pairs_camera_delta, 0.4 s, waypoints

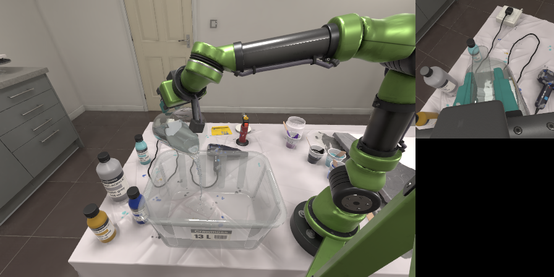R -103 -91 476, -47 15 87, 80 -36 49, 26. Camera 562, 0 -81 -59

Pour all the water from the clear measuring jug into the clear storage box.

position x=+11 y=+11 z=-9 rotation rx=+6.8 ry=-3.0 rz=+4.2 grip=-26
